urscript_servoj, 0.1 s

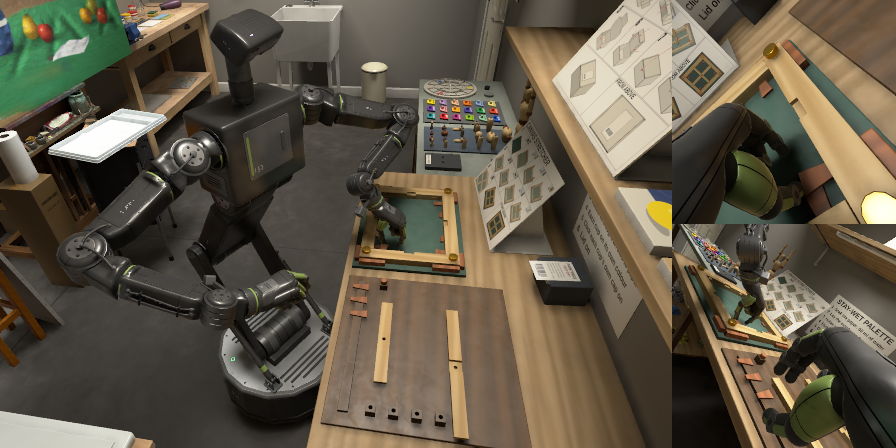R joints 40 76 -58 105 147 -52 -89, 384 -222 151, 8 50 -86, 14 85 51, 36, tips 15 22 124, 24 72 125, 6 72 125, -10 40 66, -22 39 59. L joints 68 50 -106 129 24 -91 116, 379 208 35, -1 0 -100, -89 -45 0, 17, tips 15 -24 124, 15 -70 126, 7 -43 74, -10 -40 66, -21 -39 60. Torso joints 444. Base. Camera 933 -697 926, -52 60 -61, 77 64 -3
servoj([0.7058, 1.3344, -1.0160, 1.8370, 2.5641, -0.9009, -1.5566]) # right
rq_move(160) # right
set_thumb([0.015, 0.022, 0.124]) # right
set_index([0.024, 0.072, 0.125]) # right
set_middle([0.006, 0.072, 0.125]) # right
set_ring([-0.010, 0.040, 0.066]) # right
set_little([-0.022, 0.039, 0.059]) # right
servoj([1.1915, 0.8809, -1.8460, 2.2583, 0.4200, -1.5857, 2.0304]) # left
rq_move(209) # left
set_thumb([0.015, -0.024, 0.124]) # left
set_index([0.015, -0.070, 0.126]) # left
set_middle([0.007, -0.043, 0.074]) # left
set_ring([-0.010, -0.040, 0.066]) # left
set_little([-0.021, -0.039, 0.060]) # left
set_torso([0.444])
set_base([0.000, 0.000, 0.0000])

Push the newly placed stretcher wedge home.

servoj([0.7066, 1.3351, -1.0156, 1.8376, 2.5642, -0.9013, -1.5555]) # right
set_index([0.024, 0.073, 0.125]) # right
set_middle([0.006, 0.073, 0.125]) # right
set_little([-0.021, 0.039, 0.059]) # right
servoj([1.1947, 0.8689, -1.8507, 2.2639, 0.4223, -1.5983, 2.0423]) # left
rq_move(210) # left
set_middle([0.006, -0.044, 0.074]) # left
set_little([-0.022, -0.039, 0.059]) # left
